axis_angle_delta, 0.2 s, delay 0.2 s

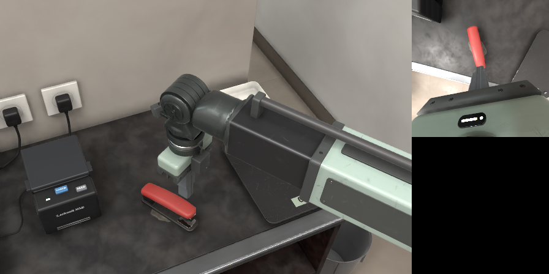R 402 -531 921, 0 0 -100, -87 -50 0, 0. Camera 633 20 1737, -30 -61 -74, -91 41 3

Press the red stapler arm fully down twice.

position: 0.0 0.0 4.8; rotation: -0.90 -0.44 -0.05 0.1
